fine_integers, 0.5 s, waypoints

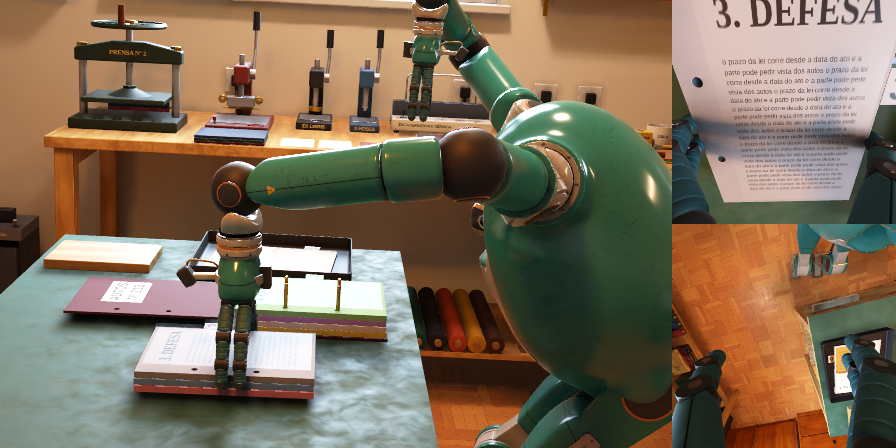R 308 -226 280, 0 0 -100, 0 100 0, 126, tips 0 -75 146, 12 74 147, -12 74 147. L 439 553 26, -4 0 -100, 14 -99 0, 126, tips 0 90 135, 12 -90 136, -12 -88 137. Base. Camera 79 1731 538, 19 -95 -25, -98 -21 5
30844,-22619,28041,-19,31401,32,12610,0,-7490,14558,1151,7364,14674,-1152,7364,14674,43857,55303,2620,31316,2279,-698,12610,0,9023,13536,1152,-8992,13569,-1151,-8806,13716,0,0,0

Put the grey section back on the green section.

30856,-22601,28040,-20,31400,34,12610,0,-7487,14559,1152,7361,14675,-1151,7361,14675,43781,55097,6315,31332,2275,-665,12610,0,6252,14724,1151,-6802,14563,-1151,-6216,14810,0,8,0
